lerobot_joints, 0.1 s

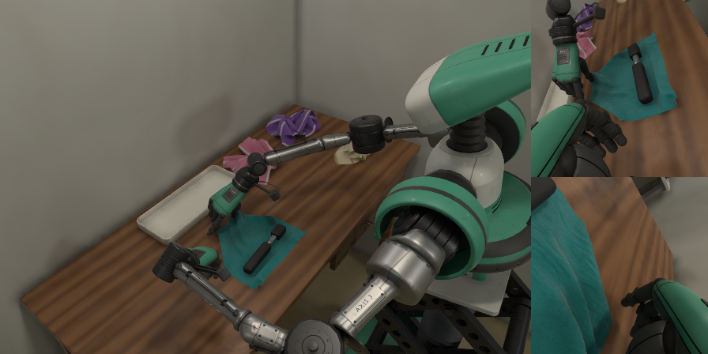R joints 80 -3 -84 44 84 -39 -47, 633 149 805, 34 -1 -94, 13 99 4, 58, tips 15 -1 126, 16 101 125, 6 43 76, -9 37 73, -20 36 70. L joints 39 72 -28 88 109 -78 -69, 478 382 877, 1 0 -100, -31 95 -1, 36, tips 15 -21 124, 21 -72 125, 4 -72 126, -13 -72 122, -28 -75 109. Torso joints 221. Base. Camera -20 814 1708, 46 -63 -62, -83 -56 -4
{"right_j1.pos": 80.1, "right_j2.pos": -3.1, "right_j3.pos": -84.4, "right_j4.pos": 44.5, "right_j5.pos": 84.2, "right_j6.pos": -39.1, "right_j7.pos": -47.3, "right_grip.pos": 60, "right_thumb_x.pos": 14.6, "right_thumb_y.pos": -0.7, "right_thumb_z.pos": 126.0, "right_index_x.pos": 16.0, "right_index_y.pos": 101.5, "right_index_z.pos": 125.2, "right_middle_x.pos": 6.1, "right_middle_y.pos": 42.6, "right_middle_z.pos": 76.4, "right_ring_x.pos": -9.2, "right_ring_y.pos": 37.2, "right_ring_z.pos": 73.2, "right_little_x.pos": -19.9, "right_little_y.pos": 36.0, "right_little_z.pos": 70.4, "left_j1.pos": 39.1, "left_j2.pos": 71.9, "left_j3.pos": -27.8, "left_j4.pos": 88.0, "left_j5.pos": 108.5, "left_j6.pos": -77.6, "left_j7.pos": -68.8, "left_grip.pos": 37, "left_thumb_x.pos": 15.2, "left_thumb_y.pos": -21.4, "left_thumb_z.pos": 124.0, "left_index_x.pos": 20.7, "left_index_y.pos": -72.3, "left_index_z.pos": 125.2, "left_middle_x.pos": 4.2, "left_middle_y.pos": -72.4, "left_middle_z.pos": 125.7, "left_ring_x.pos": -12.8, "left_ring_y.pos": -72.5, "left_ring_z.pos": 122.0, "left_little_x.pos": -27.6, "left_little_y.pos": -74.8, "left_little_z.pos": 109.3, "t1.pos": 221.3, "forward.pos": 0.0, "left.pos": 0.0, "turn_left.pos": 0.0}

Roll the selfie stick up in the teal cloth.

{"right_j1.pos": 80.1, "right_j2.pos": -3.1, "right_j3.pos": -84.4, "right_j4.pos": 44.4, "right_j5.pos": 84.3, "right_j6.pos": -39.2, "right_j7.pos": -47.3, "right_grip.pos": 73, "right_thumb_x.pos": 15.2, "right_thumb_y.pos": -12.0, "right_thumb_z.pos": 123.7, "right_index_x.pos": 15.3, "right_index_y.pos": 106.0, "right_index_z.pos": 124.1, "right_middle_x.pos": 6.3, "right_middle_y.pos": 43.6, "right_middle_z.pos": 74.1, "right_ring_x.pos": -10.0, "right_ring_y.pos": 40.5, "right_ring_z.pos": 67.1, "right_little_x.pos": -21.5, "right_little_y.pos": 38.9, "right_little_z.pos": 60.8, "left_j1.pos": 39.1, "left_j2.pos": 71.9, "left_j3.pos": -27.8, "left_j4.pos": 88.0, "left_j5.pos": 108.5, "left_j6.pos": -77.7, "left_j7.pos": -68.8, "left_grip.pos": 37, "left_thumb_x.pos": 15.3, "left_thumb_y.pos": -21.8, "left_thumb_z.pos": 124.2, "left_index_x.pos": 20.7, "left_index_y.pos": -71.6, "left_index_z.pos": 125.3, "left_middle_x.pos": 4.2, "left_middle_y.pos": -72.3, "left_middle_z.pos": 125.7, "left_ring_x.pos": -12.8, "left_ring_y.pos": -72.4, "left_ring_z.pos": 122.0, "left_little_x.pos": -27.5, "left_little_y.pos": -74.6, "left_little_z.pos": 109.3, "t1.pos": 221.3, "forward.pos": -0.1, "left.pos": 0.0, "turn_left.pos": 0.0}
